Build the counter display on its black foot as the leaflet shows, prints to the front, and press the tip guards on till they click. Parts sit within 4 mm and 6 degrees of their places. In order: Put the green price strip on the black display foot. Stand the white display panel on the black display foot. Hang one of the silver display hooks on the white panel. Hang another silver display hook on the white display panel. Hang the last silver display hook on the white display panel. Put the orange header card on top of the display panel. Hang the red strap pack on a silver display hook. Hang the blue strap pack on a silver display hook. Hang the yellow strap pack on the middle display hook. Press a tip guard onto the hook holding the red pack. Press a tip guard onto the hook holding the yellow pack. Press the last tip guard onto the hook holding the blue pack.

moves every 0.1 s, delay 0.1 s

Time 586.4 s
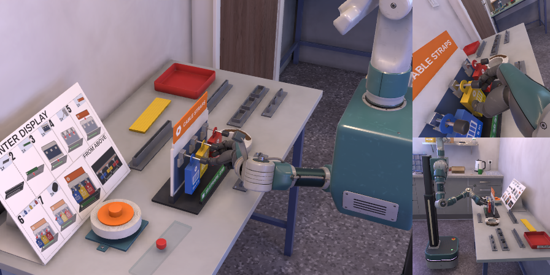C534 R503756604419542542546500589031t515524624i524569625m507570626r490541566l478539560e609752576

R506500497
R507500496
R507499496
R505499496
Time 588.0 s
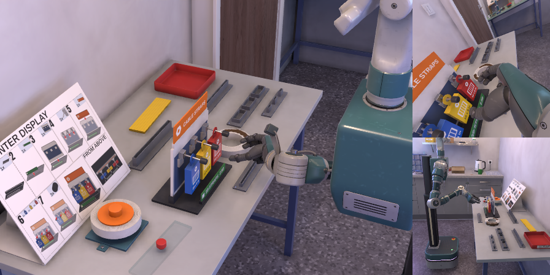C534 R524747600419542542546500589060t515509624i524584625m507584626r490541566l478539560e626747578

R508494498e507495502
hold
hold
R500500499
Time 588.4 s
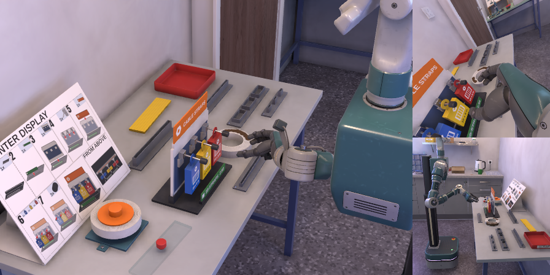C534 R527745600420542542546500589060t515509624i524584625m507584626r490541566l478539560e630744579

hold
hold
hold
hold
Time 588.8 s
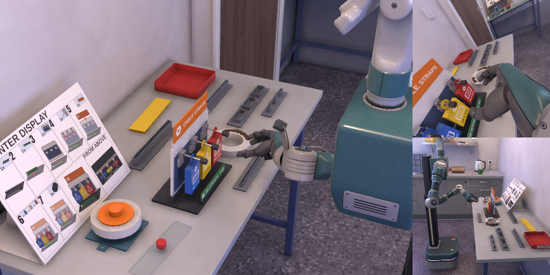C534 R527745600419542542546500589060t515509624i524584625m507584626r490541566l478539560e630744579

hold
